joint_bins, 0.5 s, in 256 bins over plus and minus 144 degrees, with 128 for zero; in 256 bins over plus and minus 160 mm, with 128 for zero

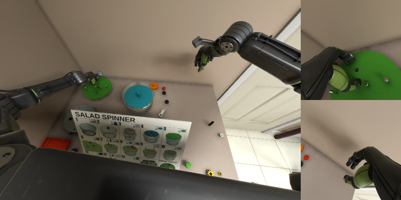R joints 86 42 -80 98 60 -74 52, 573 -163 241, 0 0 -100, 99 10 0, 24, tips 15 27 125, 24 66 126, 6 66 125, -10 41 66, -21 39 60. L joints 55 63 -79 79 31 -41 77, 565 474 22, 15 2 -99, -87 -48 -14, 51, tips 14 -14 124, 24 -80 126, 6 -80 125, -10 -40 66, -22 -39 60. Torso joints 451. Base. Head 9 56. Camera 94 12 608, 55 8 -83, 15 -99 0

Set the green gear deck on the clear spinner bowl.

128 128 128 128 128 128 128 62 128 128 128 128 128 128 128 128 128 128 128 128 128 128 128 132 129 122 126 142 141 103 142 128 128 128 129 127 127 128 128 128 128 128 128 128 128 128 128 128 128 128 128 128
